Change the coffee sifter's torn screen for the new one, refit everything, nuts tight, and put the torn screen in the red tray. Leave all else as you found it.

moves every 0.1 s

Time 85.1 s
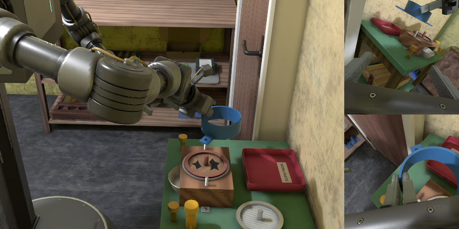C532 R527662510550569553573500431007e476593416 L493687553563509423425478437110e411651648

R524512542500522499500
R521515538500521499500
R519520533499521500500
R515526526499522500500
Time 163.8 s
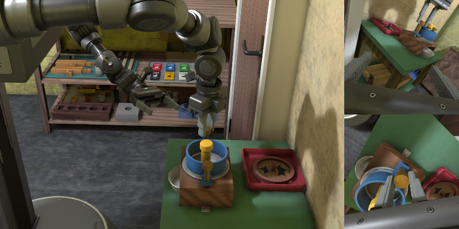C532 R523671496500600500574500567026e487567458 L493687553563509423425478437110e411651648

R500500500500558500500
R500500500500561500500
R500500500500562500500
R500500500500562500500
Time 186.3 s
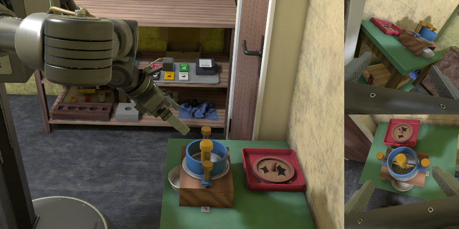C532 R502643469561576522534500406110e463566396 L493687553563509423425478437110e411651648

hold
hold
hold
hold
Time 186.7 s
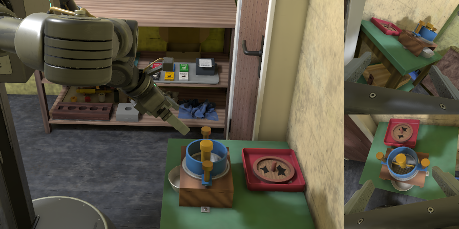C532 R502643469561576522534500406110e463566396 L493687553563509423425478437110e411651648

hold
hold
hold
hold
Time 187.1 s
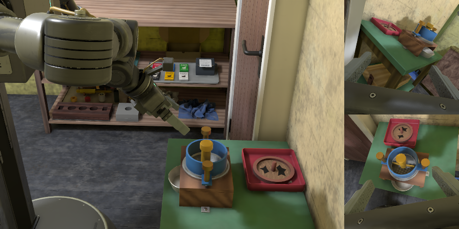C532 R502643469561576522534500406110e463566396 L493687553563509423425478437110e411651648

done
